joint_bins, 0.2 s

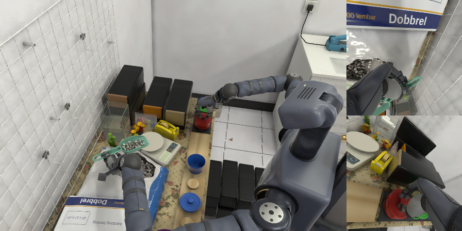R joints 69 76 -75 121 55 -63 53, 503 -319 78, 0 1 -100, 100 -1 0, 13, tips 15 33 124, 24 59 125, 6 62 125, -10 43 56, -22 42 51. L joints 85 45 -91 93 -122 45 38, 712 178 143, 92 -37 -10, 8 -6 99, 0, tips 15 -39 124, 21 -53 125, 4 -51 126, -11 -50 120, -27 -48 109. Torso joints 511. Base. Camera 125 691 1044, 36 -65 -67, -86 -50 3

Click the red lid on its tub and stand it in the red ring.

128 128 128 128 128 128 128 45 127 113 132 129 135 129 128 137 130 128 128 128 128 128 128 128 128 128 128 128 128 128 0 128 128 128 128 128 128 128 128 128 128 128 128 128 128 128 128 128 128 128
